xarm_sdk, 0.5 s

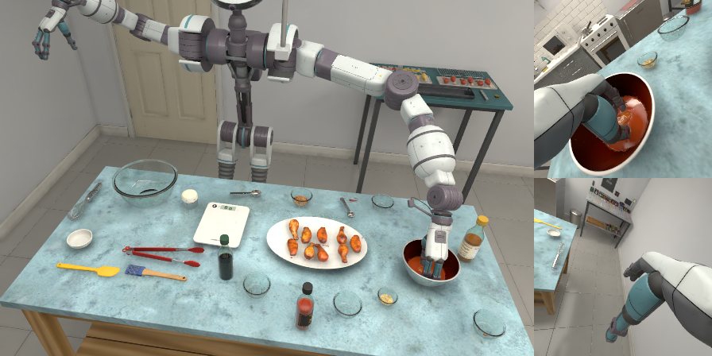R 192 -740 448, 1 0 -100, 94 -34 1, 119, tips 21 -14 152, 30 130 154, 6 130 155. L 636 821 24, 0 0 -100, -100 -8 0, 31, tips 21 -31 153, 30 -83 154, 6 -83 155. Base. Camera 1605 468 1060, -78 -16 -61, -22 97 3
right.set_servo_cartesian([191.6, -740.3, 448.4, 179.5, -0.3, 70.3])
right.set_gripper_position(850)
right.move_thumb(21.3, -13.7, 151.9)
right.move_index(29.9, 129.6, 153.6)
right.move_middle(5.8, 130.3, 154.5)
left.set_servo_cartesian([636.4, 821.3, 24.3, 179.8, -0.2, -85.6])
left.set_gripper_position(223)
left.move_thumb(21.4, -31.4, 153.2)
left.move_index(30.1, -83.5, 154.4)
left.move_middle(5.8, -82.5, 154.5)
base.move(0.0, 0.0, 0.0)

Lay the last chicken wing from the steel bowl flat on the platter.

right.set_servo_cartesian([192.0, -739.9, 448.5, 179.5, -0.2, 70.3])
right.move_thumb(21.2, -13.5, 151.9)
right.move_index(30.0, 129.5, 153.6)
right.move_middle(5.7, 130.2, 154.5)
left.set_servo_cartesian([625.4, 820.2, 25.8, 179.8, -0.2, -85.6])
left.set_gripper_position(104)
left.move_thumb(22.2, -37.5, 152.2)
left.move_index(30.1, -79.5, 153.5)
left.move_middle(5.8, -80.3, 153.5)
base.move(-0.1, 0.0, 0.0)
